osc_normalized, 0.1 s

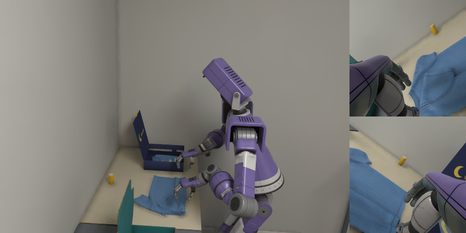R 328 -160 100, 24 1 -97, 97 5 24, 44, tips 15 18 124, 21 76 125, 4 77 125, -12 77 122. L 311 150 98, 25 1 -97, -97 -5 -25, 45, tips 15 -17 125, 21 -77 126, 4 -76 126, -13 -77 122. Base. Camera 263 1524 1008, 7 -94 -32, -99 -9 4

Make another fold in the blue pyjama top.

[0.002, -0.001, 0.006, 0.000, 0.000, 0.000, 0.08, 0.000, 0.000, 0.000, 0.000, 0.000, 0.000, 0.000, 0.000, 0.000, 0.000, 0.000, 0.000, 0.000, 0.000, 0.000, 0.000, 0.000, 0.000, 0.07, 0.000, 0.000, 0.000, 0.000, 0.000, 0.000, 0.000, 0.000, 0.000, 0.000, 0.000, 0.000, 0.000, 0.000, 0.000]
